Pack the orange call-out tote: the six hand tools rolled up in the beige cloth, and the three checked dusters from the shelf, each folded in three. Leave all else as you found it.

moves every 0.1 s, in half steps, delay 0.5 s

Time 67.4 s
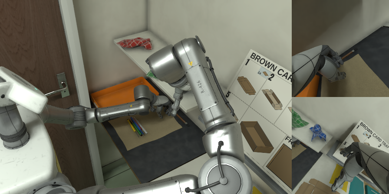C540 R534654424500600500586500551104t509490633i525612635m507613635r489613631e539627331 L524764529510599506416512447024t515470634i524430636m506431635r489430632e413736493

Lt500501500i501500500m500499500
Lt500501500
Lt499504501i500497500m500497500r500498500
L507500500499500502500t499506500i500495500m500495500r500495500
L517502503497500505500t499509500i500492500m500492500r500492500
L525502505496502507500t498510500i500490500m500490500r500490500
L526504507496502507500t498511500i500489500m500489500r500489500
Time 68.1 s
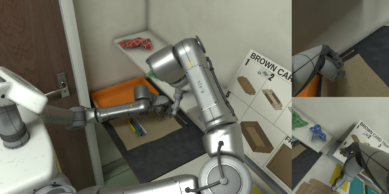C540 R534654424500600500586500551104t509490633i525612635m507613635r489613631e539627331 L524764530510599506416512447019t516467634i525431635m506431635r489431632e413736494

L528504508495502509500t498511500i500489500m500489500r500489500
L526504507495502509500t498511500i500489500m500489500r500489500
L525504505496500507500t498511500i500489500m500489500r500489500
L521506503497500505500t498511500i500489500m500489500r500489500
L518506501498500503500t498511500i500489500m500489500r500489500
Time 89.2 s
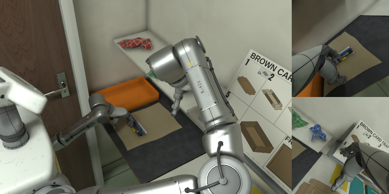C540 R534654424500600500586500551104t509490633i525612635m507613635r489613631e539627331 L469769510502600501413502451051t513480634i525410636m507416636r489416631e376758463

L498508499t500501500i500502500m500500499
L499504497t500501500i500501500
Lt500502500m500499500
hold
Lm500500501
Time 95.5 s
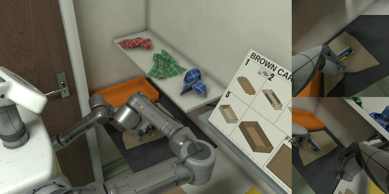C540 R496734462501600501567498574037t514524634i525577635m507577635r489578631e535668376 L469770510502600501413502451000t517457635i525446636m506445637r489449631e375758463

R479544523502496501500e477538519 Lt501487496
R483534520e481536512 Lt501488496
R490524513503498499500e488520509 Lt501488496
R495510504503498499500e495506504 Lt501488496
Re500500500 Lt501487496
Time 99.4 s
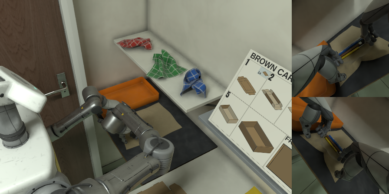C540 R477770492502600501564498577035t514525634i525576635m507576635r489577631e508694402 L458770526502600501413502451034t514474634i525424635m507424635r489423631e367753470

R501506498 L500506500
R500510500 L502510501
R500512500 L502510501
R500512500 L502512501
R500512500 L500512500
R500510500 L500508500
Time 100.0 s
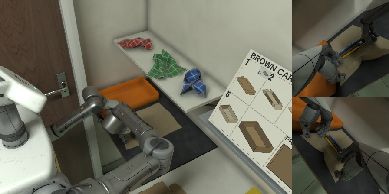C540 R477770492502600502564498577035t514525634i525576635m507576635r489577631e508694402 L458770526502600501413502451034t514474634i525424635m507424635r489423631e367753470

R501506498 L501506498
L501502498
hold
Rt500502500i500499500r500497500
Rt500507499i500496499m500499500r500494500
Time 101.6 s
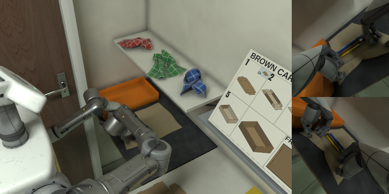C540 R478775493502600502564498577021t516534633i525570635m507572635r489569631e506696403 L459774528502600501413502451023t515469635i525429635m507431635r489429631e368754470

R501498498t501505500i500494500m500494500r500495500 Lt501495500i500504500m500505500r500504500
Rt501505500i500494500r500495500 L501498498t501495500i500504500m500505500r500504500
Rt501505500i500494500m500494500r500495500 Lt501494499i500505500m500506499r500505500
Rt501505500i500494500m500494500r500495500 Lt501494499i500505500m500506499r500505500
Rt501505500i500494499m500494500 Lt501494500i499505500r500505500
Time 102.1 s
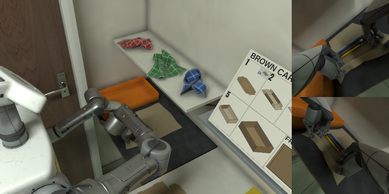C540 R478775494502600502564498577011t516537634i525564636m507564636r489560631e506696403 L460774528502600501413502451008t517462634i525436635m507439635r489436631e369754470

Rt501506499i500494498m500494499 Lt501497500i499505500r500505500
Rt501507500 Lt500499499i499506499m500502499r500505500
Rt501508498i498495499 Lt501493498i499504499m499504499
Rt502513496i497493498m499494497 Lt502488497i499505498m499505498
Rt502514495i497491497m499493497 Lt502485496i499506498
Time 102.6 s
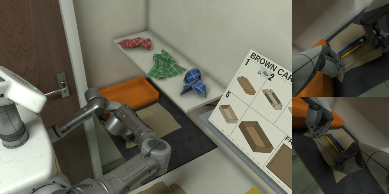C540 R479775494502600502564498577000t517542635i525557636m507557636r489553632e506696403 L460774528502600501413502451000t517457635i525442636m507445636r489442631e369754470

Rt502514495 Lt502486495i499506497
Rt502514495 Lt502486495m500505497
Rt502515495 Lt502486495
Rt502515495 Lt502487496
R501496498t502515495 L501496498t502487496
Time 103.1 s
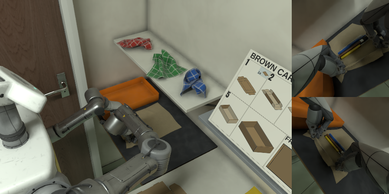C540 R479774494502600502564498577000t517542636i525554636m507555637r489551632e506696403 L460774528502600501413502451000t517457636i525444636m506445637r489449631e369754470

R503490499t502515495 L501490498t502487496
R504484500499500502500t502515495 L503484499499500502500t502487496
R507478500t502515495 L504478500t502487496e517498515
R509476501499500502500t502515495 L506476501499500502500t502487496e519498516
R508478502499500502500t502515495 L506478501499500502500t502487496e516494516
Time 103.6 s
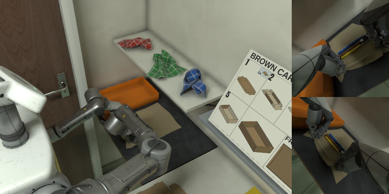C540 R479774494502600502564498577000t517542636i525553636m506554637r489551632e506696403 L460774528502600501413502451000t517456635i526443636m507445636r489449631e369754470

R510480503499500502500t502515495 L505478503500500504500t502487496e515492518
R510482503499500502500t502515495 L507480504t501487496
R511484504497500501500t502515495 L510484506499500502500t501487496
R515484507497500501500t502515495 L515484507499500502500t501487496
R515486507499500502500t502515495 L516484508499500502500t501487496
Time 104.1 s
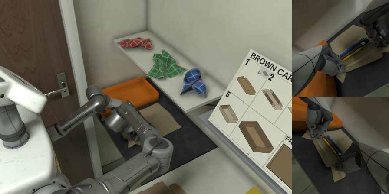C540 R481770495500600501564499577000t517542636i525553635m506554637r489551632e508693403 L462770529501600500413501451000t517456635i526443636m507444636r489449631e372753473

R516488508499500502500t502515495 L516488508499500502500t501487496
R516490508499500502500t502515495 L516490508499500502500t501487496
R516492508499500502500t502515495 L516492508499500502500t501487496
R519496507499500502500t502515495 L518494509499500502500t501488496
R520498510499500502500t502515495 L519498511498500503500t501488496
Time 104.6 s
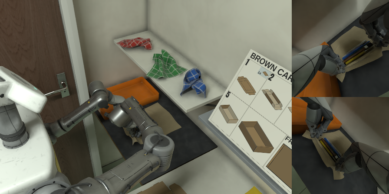C540 R484766497499600499564502577000t517541636i525553635m506554637r489551632e509690403 L465766531498600499413498451000t517455635i526443636m507444637r489449631e377751478

R520498510496500502500t502515495 L521498512t501488496
R522498511t502515495e491488511 L522498511501500503500t501488496
R520500510499500502500t502515495e491488511 L522498511501500503500t501487496
R520500510498500503500t502515496 L520500510498500503500t501487496
R518500509t502515496 L518500509t501487496
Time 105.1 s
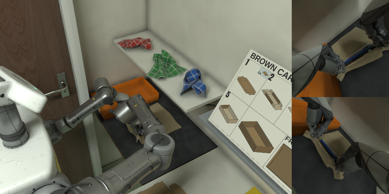C540 R489765500497600497564504577000t517541636i525553635m506553637r489551632e508689404 L470765534496600497413495451000t517455635i526443636m507444637r489449631e382749482

R515500507499500502500 L515498507499500502500t501488496
R508498502t502515495 L510498503t501488496
Rt502515495 Lt501488496
Rt502515495 Lt501488496
Rt502515496 Lt501487496
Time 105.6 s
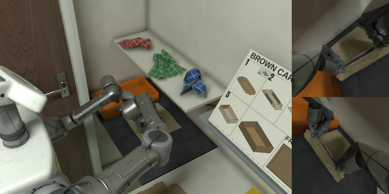C540 R494765503495600494564508577000t517542636i525553635m506554637r489551632e507688406 L475765537493600496413492451000t517455635i526443636m507444637r489449631e388747485

Rt502515496 Lt501487496
Rt502515495 Lt501487496
Rt502515495 Lt501488496
Rt502515495 Lt501488496
Rt502515495 Lt501488496
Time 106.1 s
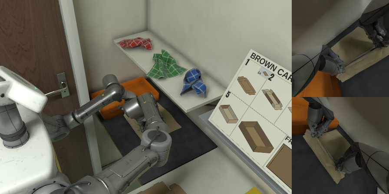C540 R496765504494600494564509577000t517542636i525553635m506554637r489551632e506688406 L477765538493600495413491451000t517455635i526443636m507444637r489449631e390746486

Rt502515495 Lt501487496
Rt502515495 Lt501487496
Rt502515495 Lt501487496
Rt502515495 Lt501488496
Rt502515495 Lt501488496
R501498498t502515495 L500496500t501488496
R506498501497498501500t502515495 L505498503500500504500t501487496
R512500503497496501500t502515495 L511500504499500506500t501487496
R516500505499496502500t502515495 L515500507496500507500t501488496
R516502505498496503500t502515495 L516500508496500507500t501488496
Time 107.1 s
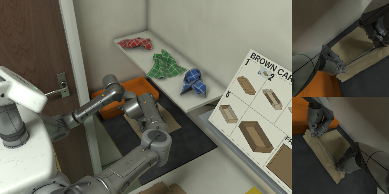C540 R496765504494600494564508577000t517542636i525553636m506554637r489551632e506688406 L477765538493600495413491451000t517455635i526443636m507444637r489449631e390746486

R516502505496494502500t502515495 L515502509495500509500t501488496
R516502505497494501500t502515496 L515502509495500509500t501487496
R516502505499494502500t502515496 L515500509496500507500t501487496
R514502504498494503500t502515495 L514500508498500508500t501487496
R514504504496496502500t502515495 L512502507497500510500t501488496
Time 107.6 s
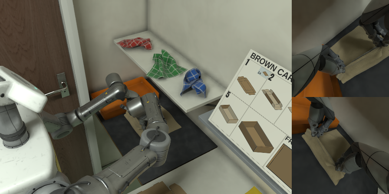C540 R499766506493599491561511578000t517542636i525553636m506554637r489551632e505688407 L480766540488599493414486451000t517455635i526443636m507444637r489449631e395744489

R512506503496496502500t502515495 L510506506495500509500t501488496
R512508503496494502500t502515495 L512506507496500507500t501488496
R511508502496494502500t502515495 L512506507498500508500t501487496
R511506502497496501500t502515495 L510504506497500510500t501487496
R509506501497496501500t502515496 L507504504496500507500t501488496
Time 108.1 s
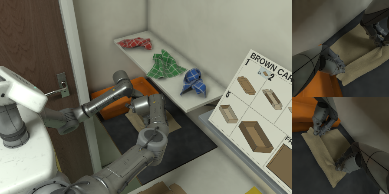C540 R503767508491599487557516581000t517542636i525554636m506554637r489551632e501690409 L484767542479597488415476452000t517455636i526443636m507444637r489449631e402740493

R508504498497496501500t502515496 L505504503497500505500t501488496
R505502496t502515495 L503502502500500504500t501488496
Rt502515495 Lt501487496
R500498493500500500500t502514495 L498498499500500500500t501487496
Rt502514496 Lt501488496
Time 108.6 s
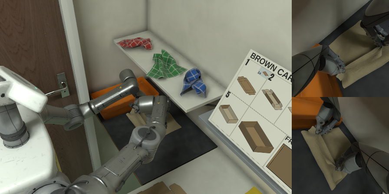C540 R506770510489598483552520583000t517542636i526554636m506554637r489551632e494691413 L487770544472595484417468454000t517455635i526443636m507444637r489449631e409736495

Rt502515496 Lt501488496
Rt502515496 Lt501488496
Rt502514496i498493498m500495497r500501500 Lt501488496i498507498r500499500
R500496493501500498500t500505497i499500499m500502498r500507500 L498496499501500498500t500496498i499501499m500499499r500493501
R501494494504500498500t499494498i500511501m500513500r500514500 L500494500502500497500t499508499i499490500m500489499r500486501
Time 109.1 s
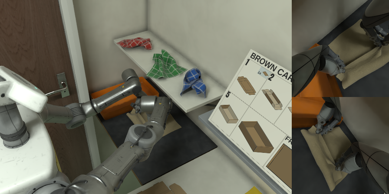C540 R507770510489598482551521583000t517542636i526554636m506554637r489551632e492691414 L487770544470594483418466454000t517455635i526443636m507444637r489449631e410735496

R501492494505500496500t498487498i500517500m500515499r500517501 L500492500503500495500t498514499i499488500m500487500r500483501
R500488493507500497500t498486500i500515500m500513499r500510499 L499488497504500493500t498516499i499486499m500486499r500489500
R498482492510502495500i500509499r500508500 L497484493505500491500t499509500i500493500m500493500r500492499
R495478490511502493500 L493480491507500488500i500497500
R492474486512502491500 L490476489508500486500
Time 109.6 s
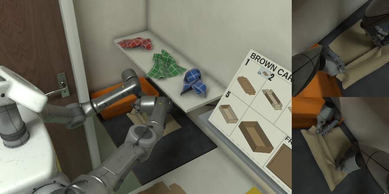C540 R507770510490598483552520583000t517543635i525556636m507558636r489558631e493691413 L487770545471594483418467454000t517456635i525441636m507441636r489442632e410735496

R489472484514504492500r500501500 L488472488509500485500
R490474482513504494500 L488474488509500485500
R493476477510504495500 L487476487509500485500
R493476465509506493500 L481476481510500483500
R494476455508506495500 L477476477511500481500
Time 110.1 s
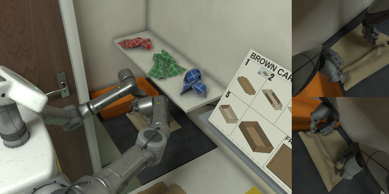C540 R507766509496600492554509584026t515530634i525571635m507571635r489572632e504689407 L487766544480597489415477452026t515471634i525428636m507428636r489428631e405738494

R494478448508506495500 L474478473509500482500
R495480446505506496500 L475480476508500484500
R496484453502506497500 L480484479508500486500
R497488466502504497500 L484490484506500490500
R500494481501502498500 L491494492
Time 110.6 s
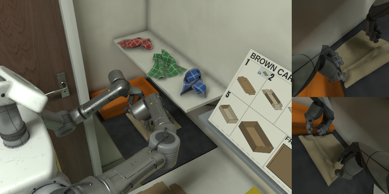C540 R505761504502600502557497582026t515529635i525571635m507571635r489572632e513685402 L484761541494600497413494451026t515470634i525428636m507428636r489428631e397743491

hold
R499498497
hold
hold
hold
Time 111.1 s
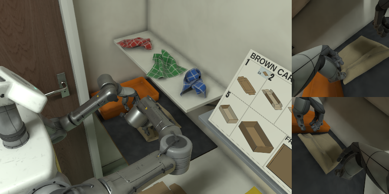C540 R504757493506600508561490579026t515529635i525571635m507571635r489572632e522681394 L479757537507600504413509451026t515470634i525428636m507428636r489428631e387748483

hold
L500498496
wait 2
R494498471500496500500 L505500491
R487500443501490498500 L511502486499500502500t500503500i500497500m500497500r500497500
R485500421503488499500e540506445 L515504479t499506500i500494500m500493500r500493500
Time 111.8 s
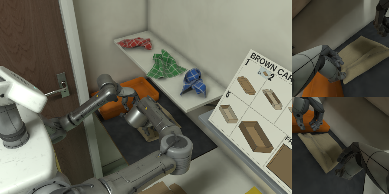C540 R504757493505600507561491579026t515529635i525571635m507571635r489572632e522680393 L479757537507600504413508451026t515470634i525428636m507428636r489428631e387748483

R481502407503486499500 L517508475498500503500t498509500i500491500m500490500r500491500
R477502398503484499500 L518510474497500505500t498511500i500489500m500489500r500490500
R476502392500482500500 L520508475t498511500i500489500m500490500r500489500
R476504392500482500500 L521510473498500503500t498511500i500489500m500490500r500489500
R478502393500482500500 L520510475500500504500t498511500i500489500m500489500r500489500
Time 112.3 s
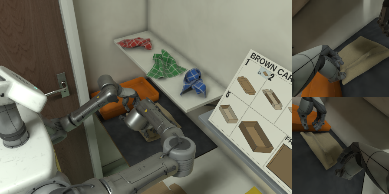C540 R503757485506599508557490581026t515529635i525571635m507571635r489572632e528680386 L480757535507600503413508451029t515472634i525427636m507427636r489426631e388749482

R478502401500484500500 L519508476500500504500t499508499r500492500
R480504409500484500500 L516506477498500503500
R483502427500488500500 L513506482498500503500
R487500443500492500500 L511504486t500501500
R491500469498494499500
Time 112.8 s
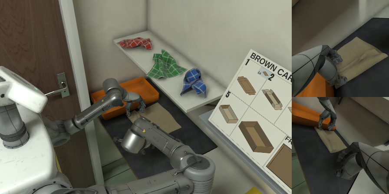C540 R497757461505599512546487588026t515529635i525571635m507571635r489572632e536680370 L485760529504600501413504451058t512486635i525412636m507412636r489411631e392750481

R497500489
L498498499
hold
hold
hold
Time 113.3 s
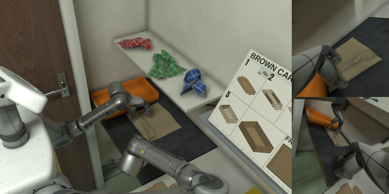C540 R492758440505599514534486593026t515529635i525571635m507571635r489572632e542679355 L489763524500600500413500451074t511494634i525404636m507404636r489403631e396750479

R499496497
R499492497 L499500497
R498484499e499490497 Le501488494
R498474499e499480497 Le499478490
R498468496e499470497 Le497472489
R498466496e500466500 Le496472488
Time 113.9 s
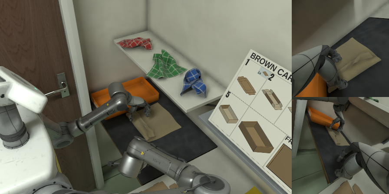C540 R492758439505599513533486593026t515529635i525571635m507571635r489572632e542678354 L489763524500600500413500451074t511495634i525404636m507404636r489403631e396750479

R499462497e500462500 Le496468488
R500460500e500460500 Le496466488
R499460497e500460500 Le497466489
R499462497e500464500 L498498499500500500500e497468489
R499466497e501466498 Le499472490
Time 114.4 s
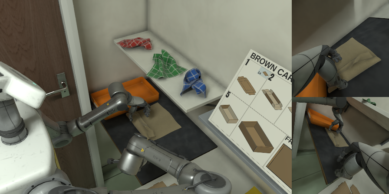C540 R492753439505599513533486593026t515529635i525571635m507571635r489572632e542674354 L489763524500600500413500451074t511495634i525404636m507404636r489403631e395747477

R498470499e500472500 Le500476493
R498478499e500480500 L499496497e500482496
R499486497e501486498 Le501488498
Re501494498
R499496497
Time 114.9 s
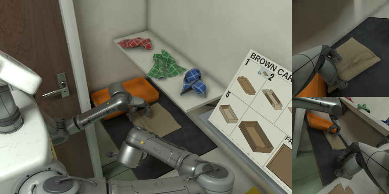C540 R492743439505599513533486593026t515529635i525571635m507571635r489572632e542664354 L489763524500600500413500451074t511495634i525404636m507404636r489403631e393738474

hold
hold
L499498497
L499506497
L499516497
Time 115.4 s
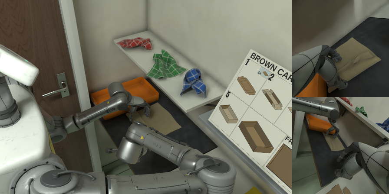C540 R492738439505599513533486593026t515529635i525571635m507571635r489572632e542659354 L489763524500600500413500451074t511495634i525404636m507404636r489403631e393734472

L500524496501500498500
L500526496
L500528496501500498500
L500526496
L500522496
L500516496501500498500
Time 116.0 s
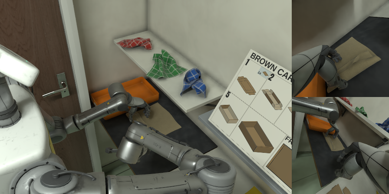C540 R492738439505599513533486593026t515529635i525571635m507571635r489572632e542659354 L489765524500600500413500451074t511495634i525404636m507404636r489403631e392735472

L499508497
hold
hold
hold
hold
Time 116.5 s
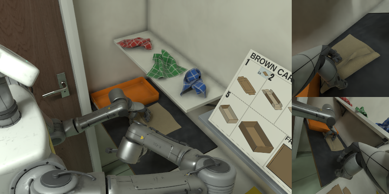C540 R492738439505599513533486593026t515529635i525571635m507571635r489572632e542659354 L490772523501600500413501451074t511495634i525404636m507404636r489403631e392736469

Lt501496500i500502499m500503499r500503500
L499498497t501495500i500503499m500505499r500505500
Lt501495500i500504500m500505500r500505500
Lt501495500i500506500m500505500r500505500
Lt501495500i500506500m500505500r500505500
Lt501495500i500505500m500505500r500505500
Lt501496500i500505500m500505500r500505500
Lt501496500i500505500m500505500r500505500
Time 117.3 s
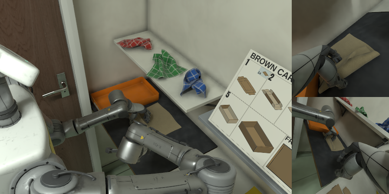C540 R492738439505599513533486593026t515529635i525571635m507571635r489572632e542659354 L490774523502600501413502451067t512491634i525407635m507408635r489407631e391736469

Lt501496500i500505500m500505500r500505500
Li500504500m500505500r500505500
Lt501496500i500504500m500505500r500505500
Li500504500m500499500r500505500
Lt501496500i500499500r500505500
